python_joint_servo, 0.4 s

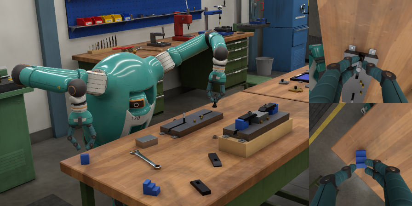R joints 114 132 -90 126 104 -84 -35, 309 -479 72, -1 0 -100, 62 79 -1, 19, tips 0 -19 146, 12 17 146, -12 17 146. L joints 143 101 -112 126 -65 78 55, 383 283 89, -7 -14 -99, 99 11 -9, 0, tips 0 10 145, 12 -10 148, -12 -5 145. Torso joints 384. Base. Camera 1550 -1306 665, -68 68 -28, 71 70 -5
right.servo_j([1.981, 2.303, -1.576, 2.192, 1.819, -1.463, -0.602])
right.gripper.move(0.019)
right.move_thumb(0.000, -0.019, 0.146)
right.move_index(0.012, 0.017, 0.146)
right.move_middle(-0.012, 0.017, 0.146)
left.servo_j([2.500, 1.755, -1.950, 2.205, -1.138, 1.358, 0.954])
left.gripper.move(0.000)
left.move_thumb(0.000, 0.010, 0.145)
left.move_index(0.012, -0.010, 0.148)
left.move_middle(-0.012, -0.005, 0.145)
torso.move(0.384)
base.move(0.000, 0.000, 0.000)

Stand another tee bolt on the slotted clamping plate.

right.servo_j([1.981, 2.303, -1.575, 2.193, 1.818, -1.464, -0.601])
right.gripper.move(0.018)
right.move_index(0.012, 0.018, 0.146)
right.move_middle(-0.012, 0.016, 0.146)
left.servo_j([2.419, 1.765, -1.979, 2.224, -1.208, 1.280, 0.946])
left.move_thumb(0.000, 0.006, 0.144)
left.move_index(0.012, -0.004, 0.145)
left.move_middle(-0.012, -0.004, 0.145)
